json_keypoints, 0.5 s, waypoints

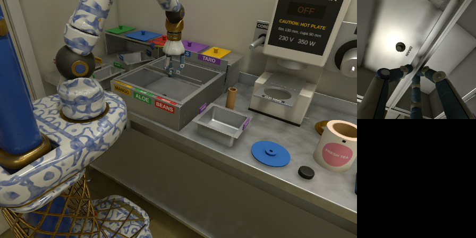R 478 -71 983, 0 0 -100, 100 1 0, 2, tips 0 -17 146, 4 2 145, -5 2 145. Base. Camera -368 -646 1425, 70 44 -56, 56 -83 5
{"arm": {"points": [477.7, -71.4, 1102.8, 466.9, -71.3, 982.8, 489.2, -71.0, 982.8], "thumb": [0.0, -17.5, 146.1], "index": [3.8, 2.2, 144.8], "middle": [-5.1, 2.2, 144.7]}, "base": [0.0, 0.0, 0.000]}

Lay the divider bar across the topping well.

{"arm": {"points": [479.0, -71.4, 1102.6, 428.1, -71.7, 982.7, 529.8, -70.4, 982.6], "thumb": [0.0, -70.9, 148.2], "index": [61.9, 35.8, 148.7], "middle": [-58.2, 33.8, 149.7]}}
